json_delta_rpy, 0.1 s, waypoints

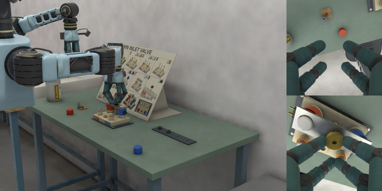R 501 56 869, -8 -5 -100, 57 -82 0, 18, tips 19 -17 130, 19 17 130, -19 6 130, -19 -4 130. L 402 284 1033, 0 0 -100, -17 -99 0, 24, tips 19 20 131, 19 -20 131, -19 -19 131, -19 19 131. Base. Camera -226 -1439 1354, 49 83 -27, 86 -51 -1

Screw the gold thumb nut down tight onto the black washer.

{"right": {"position": {"x": -3.7, "y": 14.7, "z": 0.0}, "rotation": {"roll": -0.2, "pitch": -0.2, "yaw": -46.4}, "grip": 0.04, "thumb": {"thumb_x": -0.7, "thumb_y": 11.7, "thumb_z": -4.5}, "index": {"index_x": 0.0, "index_y": -19.7, "index_z": -8.0}, "middle": {"middle_x": 0.0, "middle_y": -18.7, "middle_z": -10.3}, "ring": {"ring_x": 0.0, "ring_y": 18.9, "ring_z": -11.0}}, "left": {"position": {"x": 0.0, "y": -0.8, "z": 0.2}, "rotation": {"roll": 0.4, "pitch": 0.3, "yaw": 0.0}, "thumb": {"thumb_x": 0.0, "thumb_y": 0.1, "thumb_z": 0.8}, "index": {"index_x": 0.0, "index_y": 0.0, "index_z": -0.1}, "middle": {"middle_x": 0.0, "middle_y": 1.0, "middle_z": -0.8}, "ring": {"ring_x": 0.0, "ring_y": -0.3, "ring_z": -0.9}}, "base": {"forward": 0.4, "left": 0.0, "turn_left": 0.0}}
